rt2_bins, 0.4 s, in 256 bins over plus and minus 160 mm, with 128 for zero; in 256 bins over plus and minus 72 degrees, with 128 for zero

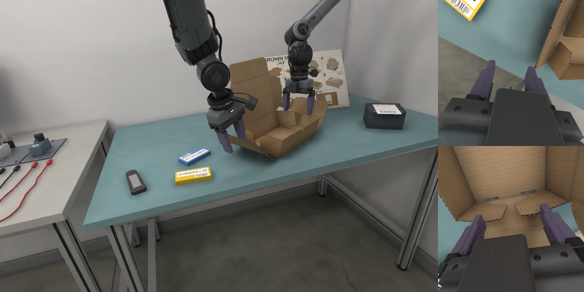R 379 -123 91, 0 1 -100, 100 0 0, 94. L 332 293 118, 0 -27 -96, 2 -96 27, 52. Base. Camera -117 733 408, 69 -58 -43, -68 -73 -10

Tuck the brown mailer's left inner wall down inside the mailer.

0 128 128 128 128 128 128 0 128 130 126 128 128 128 114 128 128 128
